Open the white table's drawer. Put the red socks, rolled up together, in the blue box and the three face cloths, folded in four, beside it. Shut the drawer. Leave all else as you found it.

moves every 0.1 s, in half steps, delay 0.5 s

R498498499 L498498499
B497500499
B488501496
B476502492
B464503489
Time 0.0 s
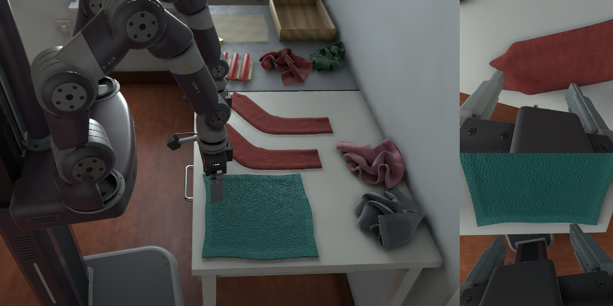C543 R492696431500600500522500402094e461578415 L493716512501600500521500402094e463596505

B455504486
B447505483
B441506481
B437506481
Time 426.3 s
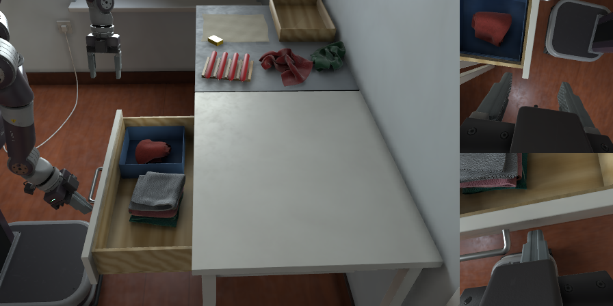C543 R403738444553584503505500400000e378620444 L403689543497596473400496498069e371575544

hold
R504498499
R511500498e517502498
R519500498e523502497
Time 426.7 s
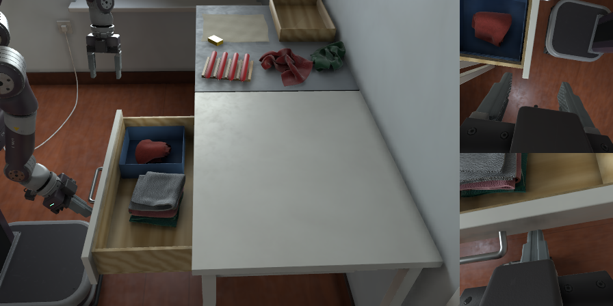C543 R404740444559581503505500400000e380624445 L403689543497596473400496498069e371575544

R525500500e519500496
R529498501e521500497
R541498502e523500497
R543498500e519500496
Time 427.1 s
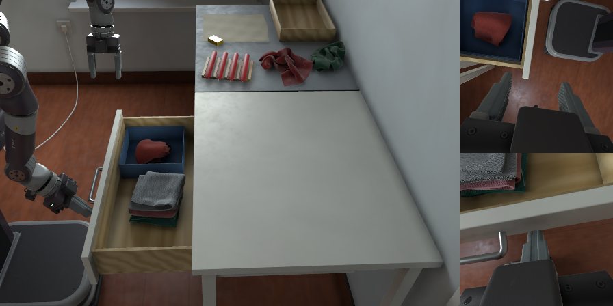C543 R404740444559581503505500400000e380624445 L403689543497596473400496498069e371576544

R543498500
R543498502
R543498502
R543496502
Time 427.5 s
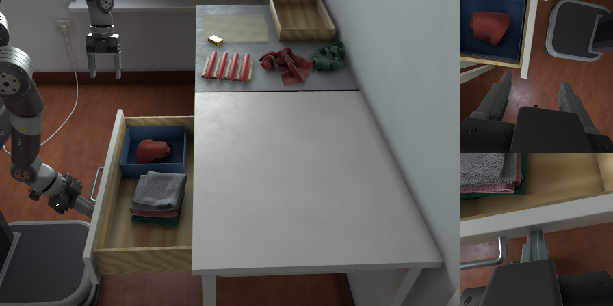C543 R407740444558582503506500400000e385625444 L403689543497596473400497498069e371575544

R543496502
R545496501
R543496502
R543496502
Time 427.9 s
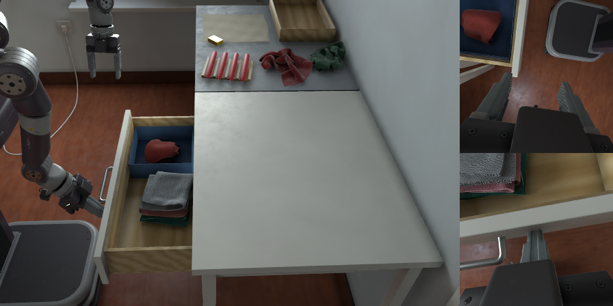C543 R414740444557582503506500400000e388624443 L403689543497596473400496498069e371575544

R541494502
R543494502
R543494500
R543494502
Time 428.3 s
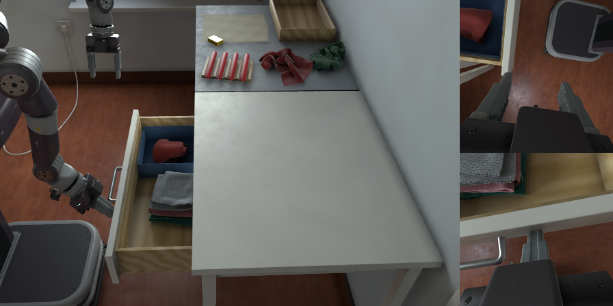C543 R422740444557582503506500400000e390624442 L403689543497596473400496498069e371575544

R543494502
R543494502
R543494502
R543494502
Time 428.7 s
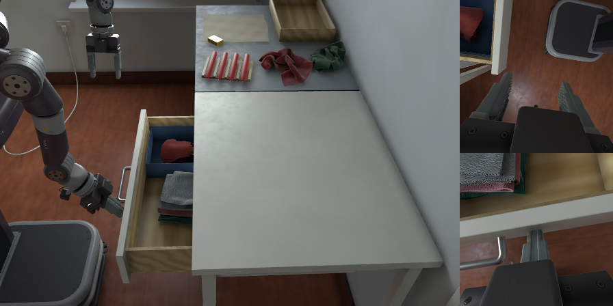C543 R429741445557582503506500400000e392624442 L403689543497596473400496498069e371575544

R543492502
R541492502
R543492500
R543492500
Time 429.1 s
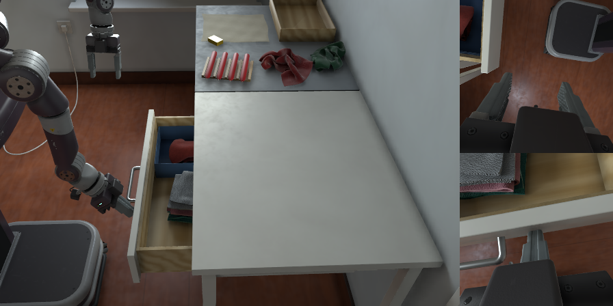C543 R435741445557582503506500400000e393624441 L403689543497596473400496498069e371575544

R543492500
R543492502
R543492502
R543492502
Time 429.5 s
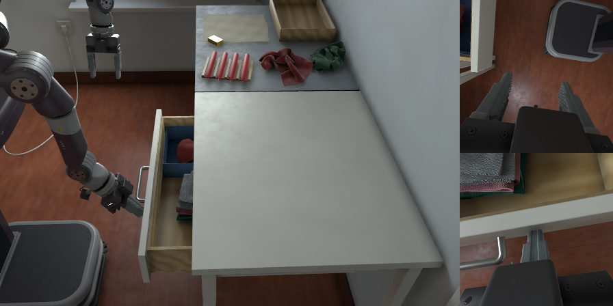C543 R442741445557582503506499400000e396625441 L403689543497596473400496498069e371575544

R543492502
R543492502
R541492502
R539492501
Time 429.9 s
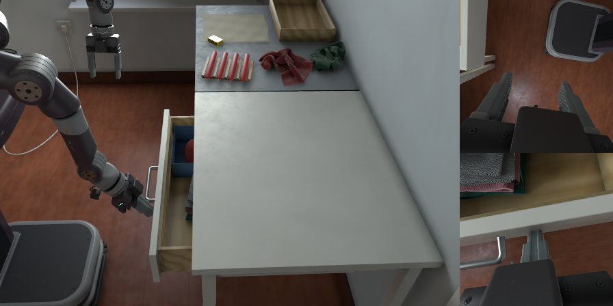C543 R448741446557582503506499400000e397626441 L403689543497596473400496498069e371575544

R539492501
R533492500
R527492500
R518492500
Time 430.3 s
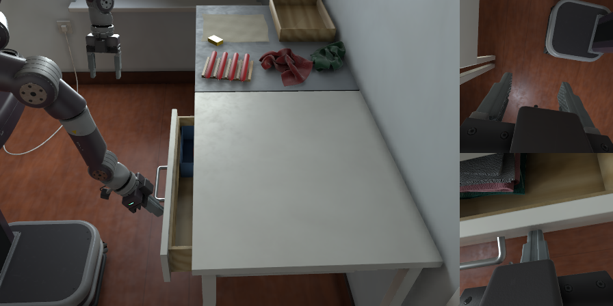C543 R455741446557582503506499400000e399628441 L403689543497596473400496498069e371575544

hold
hold
hold
hold
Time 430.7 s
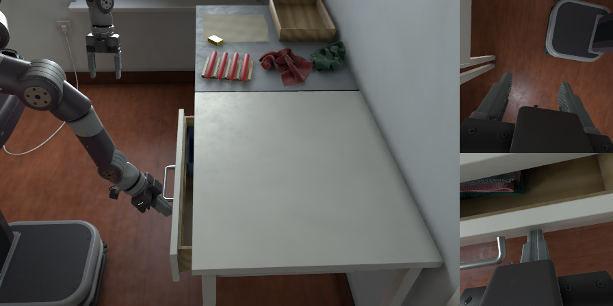C543 R461741446557582503506499400000e401629441 L403689543497596473400496498069e371575544

R515492499
R516490500
R518490500
R523490499
R525490500
R523490499
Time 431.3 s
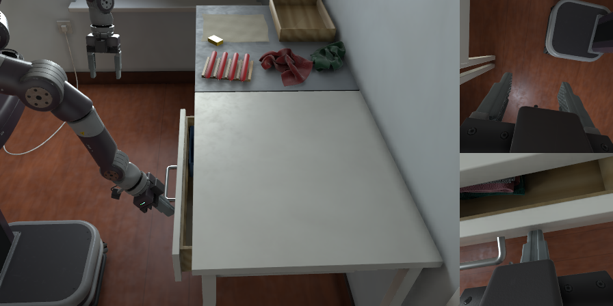C543 R462741446557582503505499400000e401630441 L403689543497596473400496498069e371575544

R523490499
R523490499
R525490500501502494500
R525490500
